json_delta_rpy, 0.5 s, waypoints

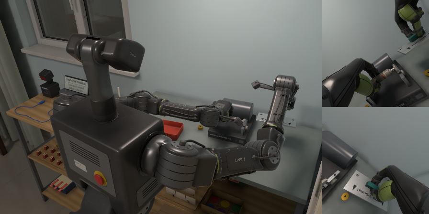R 687 -266 132, 0 0 -100, 98 18 0, 8, tips 15 35 124, 25 57 126, 9 58 125, -10 40 60, -19 35 60. L 601 -83 105, 51 9 -86, -84 -15 -51, 15, tips 15 -31 124, 25 -61 125, 6 -61 125, -10 -42 56, -22 -41 51. Base. Camera -386 -548 814, 65 56 -51, 62 -79 -6

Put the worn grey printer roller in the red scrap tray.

{"right": {"position": {"x": 0.0, "y": 1.1, "z": 0.9}, "rotation": {"roll": -0.1, "pitch": 0.0, "yaw": 0.0}, "grip": 0.00, "thumb": {"thumb_x": 2.7, "thumb_y": 28.9, "thumb_z": -13.0}, "index": {"index_x": -3.4, "index_y": -14.0, "index_z": -5.5}, "middle": {"middle_x": -3.4, "middle_y": -15.4, "middle_z": -7.8}, "ring": {"ring_x": -0.2, "ring_y": 0.1, "ring_z": -0.6}, "little": {"little_x": 0.6, "little_y": 0.8, "little_z": -0.1}}, "left": {"position": {"x": -73.6, "y": 168.3, "z": 15.4}, "rotation": {"roll": -0.1, "pitch": -2.3, "yaw": 1.7}, "grip": 0.00, "thumb": {"thumb_x": 3.0, "thumb_y": -22.6, "thumb_z": -8.4}, "index": {"index_x": -2.8, "index_y": 12.5, "index_z": -4.4}, "middle": {"middle_x": 0.1, "middle_y": 9.5, "middle_z": -4.7}, "ring": {"ring_x": -0.1, "ring_y": -0.2, "ring_z": -0.4}, "little": {"little_x": 0.4, "little_y": 0.0, "little_z": 0.1}}, "base": {"forward": 0.0, "left": 0.2, "turn_left": 0.0}}
